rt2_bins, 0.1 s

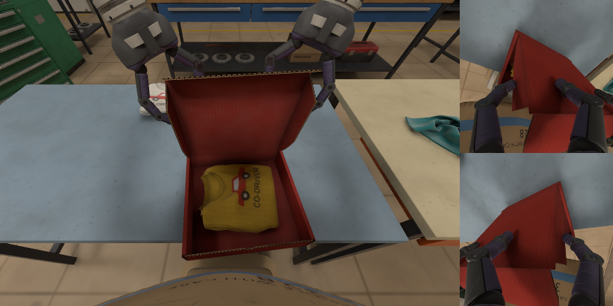R 415 -116 273, -18 31 -93, -38 -90 -23, 83, tips 0 -48 146, 0 52 146. L 388 87 272, -7 -34 -94, 59 -77 23, 66, tips 0 41 146, 0 -42 147. Base. Head 0 52. Camera 105 0 484, 61 0 -79, 0 -100 0

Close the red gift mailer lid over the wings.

0 128 129 127 129 128 126 118 128 131 128 128 123 128 128 128 129 128 128 129 103 128 129 128 128 127 128 128 128 128 128 128
